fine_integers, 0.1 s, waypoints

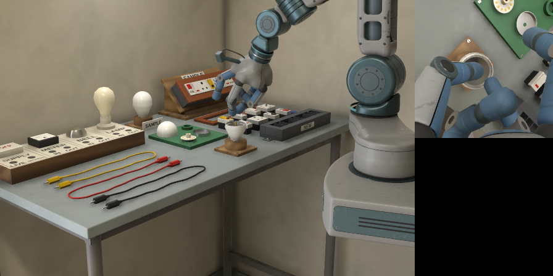R 467 -242 966, 40 -13 -91, -31 -95 0, 8, tips 0 -14 158, 72 0 158, 0 13 158, 23 0 99. Camera -6 1264 1368, 33 -90 -29, -94 -35 -1
46739,-24213,96644,29622,-4714,6588,821,0,-1378,15752,7247,0,15797,0,1343,15776,2327,0,9863

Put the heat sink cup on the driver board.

47245,-24517,96656,29638,-4822,6543,1703,0,-2582,15752,5513,0,15795,0,2536,15777,529,0,12351
